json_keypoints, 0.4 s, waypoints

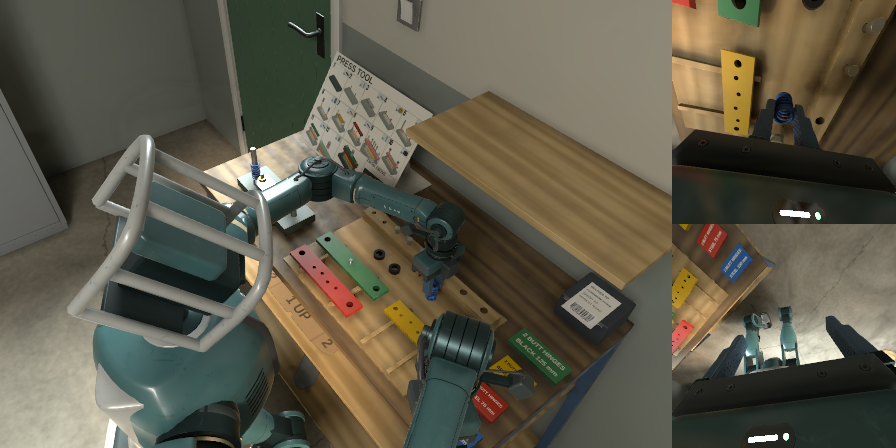R 375 -181 337, 0 0 -100, 0 -100 0, 110. L 521 243 88, 1 0 -100, 88 47 0, 25. Base. Camera 194 -481 1055, 10 70 -71, 99 -14 0
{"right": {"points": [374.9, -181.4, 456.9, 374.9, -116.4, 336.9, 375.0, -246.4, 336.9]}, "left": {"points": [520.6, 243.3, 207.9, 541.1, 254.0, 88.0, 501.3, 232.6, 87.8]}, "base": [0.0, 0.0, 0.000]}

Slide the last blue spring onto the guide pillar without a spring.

{"right": {"points": [374.7, -181.3, 456.9, 374.6, -116.4, 336.9, 374.7, -246.4, 336.9]}, "left": {"points": [436.4, 342.3, 276.3, 451.5, 350.4, 156.3, 421.6, 334.3, 156.3]}, "base": [-0.1, 0.2, 0.000]}
